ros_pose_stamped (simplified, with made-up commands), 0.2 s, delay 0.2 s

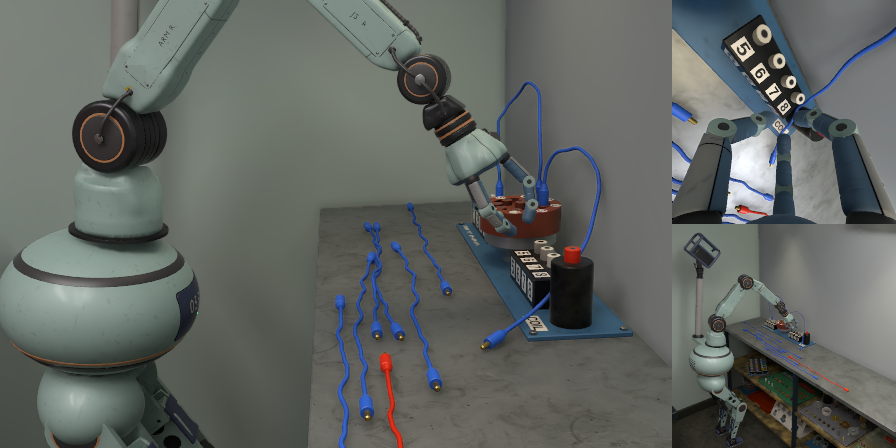R 592 -175 132, 49 -17 -85, 36 -85 38, 25, tips 0 -21 146, 18 11 147, -18 10 147. Base. Camera 331 -1282 432, 0 97 -25, 100 -1 -5
pose: {position: {x: 0.5917, y: -0.1747, z: 0.1319}, orientation: {x: 0.936, y: 0.227, z: 0.227, w: 0.146}}
gripper: {position: 0.0255}
thumb: {thumb_x: 0.0000, thumb_y: -0.0207, thumb_z: 0.1464}
index: {index_x: 0.0182, index_y: 0.0106, index_z: 0.1468}
middle: {middle_x: -0.0178, middle_y: 0.0101, middle_z: 0.1468}
base: {forward: 0.0000, left: 0.0000, turn_left: 0.000}

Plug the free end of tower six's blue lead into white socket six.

pose: {position: {x: 0.5756, y: -0.2366, z: 0.1218}, orientation: {x: 0.945, y: 0.294, z: 0.086, w: 0.116}}
gripper: {position: 0.0254}
thumb: {thumb_x: 0.0000, thumb_y: -0.0210, thumb_z: 0.1462}
index: {index_x: 0.0181, index_y: 0.0105, index_z: 0.1468}
middle: {middle_x: -0.0182, middle_y: 0.0101, middle_z: 0.1468}
